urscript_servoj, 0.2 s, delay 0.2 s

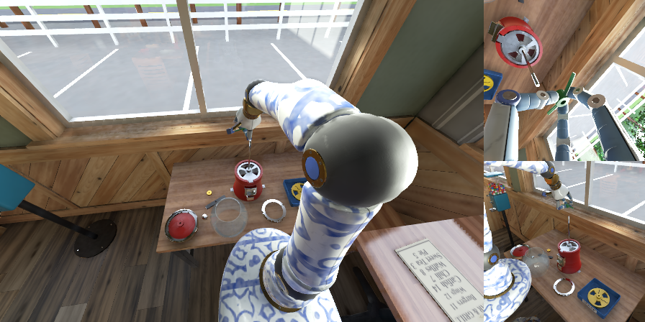R joints -22 4 -16 107 3 36 -2, 568 64 465, 55 8 -83, 83 10 55, 14, tips 0 -18 134, 11 4 148, -14 5 150. Torso joints 580. Base. Head -7 49. Camera 18 141 882, 66 -8 -75, -12 -99 0
servoj([-0.3896, 0.0662, -0.2829, 1.8657, 0.0560, 0.6259, -0.0415])
rq_move(231)
set_thumb([0.000, -0.018, 0.134])
set_index([0.011, 0.004, 0.148])
set_middle([-0.014, 0.005, 0.150])
set_torso([0.580])
set_base([0.000, 0.000, 0.0000])
set_head([-0.1215, 0.8486])

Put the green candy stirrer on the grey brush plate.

servoj([-0.3670, 0.0395, -0.3027, 1.9416, 0.0347, 0.5788, -0.0303])
rq_move(254)
set_thumb([0.000, -0.015, 0.133])
set_index([-0.002, -0.003, 0.141])
set_middle([0.001, -0.004, 0.142])
set_base([0.000, 0.000, 0.0001])
